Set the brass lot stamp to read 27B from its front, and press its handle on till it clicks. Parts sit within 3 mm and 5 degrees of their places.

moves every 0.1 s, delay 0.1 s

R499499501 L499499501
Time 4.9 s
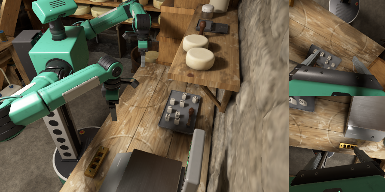C541 R468658406499600500502500400110e395612350 L497650496500600500498500600110e480608586

B500499496
B499496486
B498493473
B497489461
B496486450
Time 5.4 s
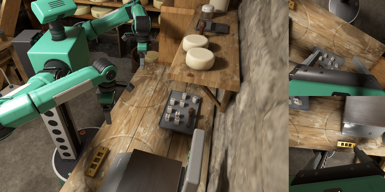C541 R459658397499600500494500400110e382612346 L495650484500600500505500600110e485608575

B495484440
B494482433
B494481428
B494481426
B494481426
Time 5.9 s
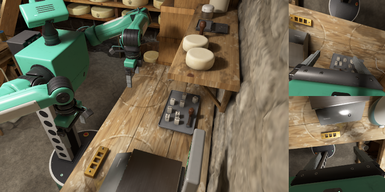C541 R425658368499600501469500405110e337612339 L482650443500600501530499595110e496608534

B494481430
B494482435
B495485443
B496488453
B497491465
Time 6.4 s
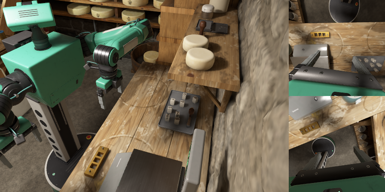C541 R388658351499600501448501415110e296612343 L460650411500600501552499586110e496608496

B499494478
hold
hold
hold
hold
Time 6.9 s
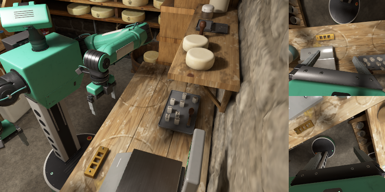C541 R382658349499600501444500417110e290612345 L458650406500600501555500584110e495608490

hold
L498499501
hold
hold
L503501504499496500460
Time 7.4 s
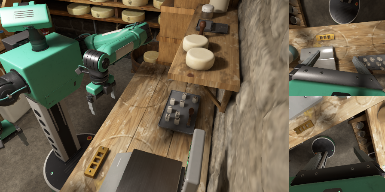C541 R382658349499600501444500417110e290612345 L457650406500600501555499584110e495608490

L508503507499489500460
L518509513500476500460
L527515518500464500460
L533521522500457500500
L535525523500454500500e511505530
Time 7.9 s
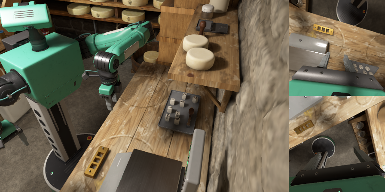C541 R382658349499600501444500417110e290612344 L468657413500600500506500600045e499610500

L536527523499453500500e510505530
L535527523499453500500e509507529
L535528523500453501500e508509527
L535528523500453500500
L536527523500453500500
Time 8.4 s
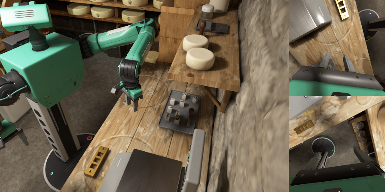C541 R382658349499600501444500417110e290612344 L488673425500600500426500567045e504614517

L535527523500453500500
L535528523500452500500
L535528523500452500500e503509519
L536528523500453500500e502507518
L535527523500453499500
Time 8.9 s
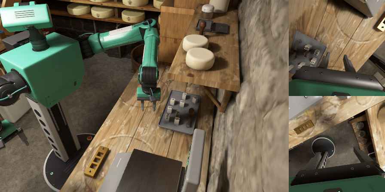C541 R382658349499600501444500417110e290612344 L508688437499600500402499483045e507619529

L535527523500453499500
L535527523500453500500
L535526523500453500500
L534522522500455500500e501508509
L527516518500464499500
